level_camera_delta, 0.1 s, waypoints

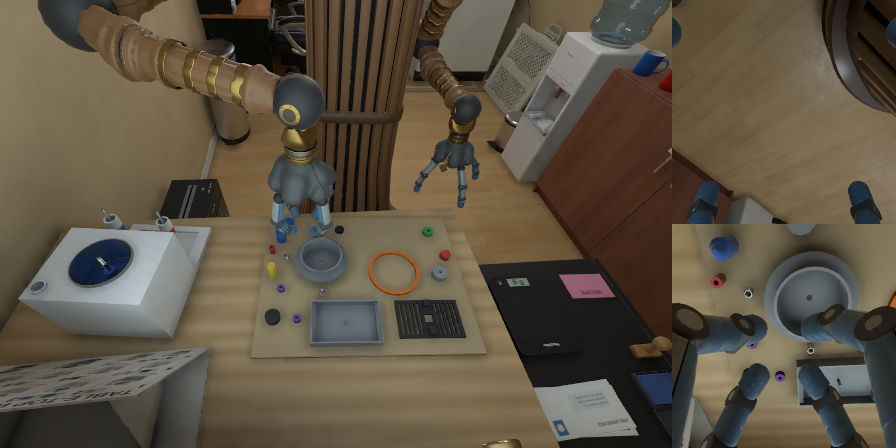R -51 536 465, -1 100 0, 69 1 -73, 45, tips 0 -33 179, 33 0 179, 0 32 179, -32 0 179. L 422 740 841, 11 99 0, -97 10 -22, 195, tips 0 110 179, 110 0 179, 0 -110 179, -110 0 179. Base. Camera 1492, 3 76 65, 100 -4 0

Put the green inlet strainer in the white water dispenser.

R545511517500498499499t500500500i500500500m500500500r500500500 L500500500 B500500500
